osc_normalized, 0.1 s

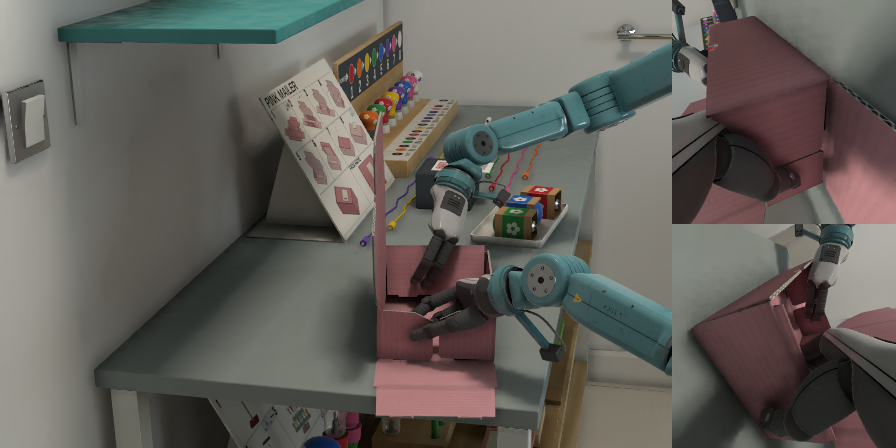R 539 -99 42, 45 10 -89, -11 99 6, 31, tips 16 26 124, 21 71 125, 4 74 125. L 516 131 43, 85 19 -49, -23 97 -1, 0, tips 14 -41 124, 20 -52 125, 2 -53 124. Base. Camera 331 1531 653, 20 -93 -30, -98 -20 -3

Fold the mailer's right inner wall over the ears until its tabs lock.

[0.010, -0.008, -0.012, 0.011, -0.072, -0.005, 0.70, 0.000, 0.013, -0.006, -0.006, -0.007, 0.000, 0.000, -0.015, 0.000, 0.000, 0.000, 0.000, 0.000, 0.000, 0.000, 0.99, 0.000, 0.000, 0.000, 0.000, 0.000, 0.000, 0.000, 0.000, 0.000, 0.000, 0.000, 0.000]
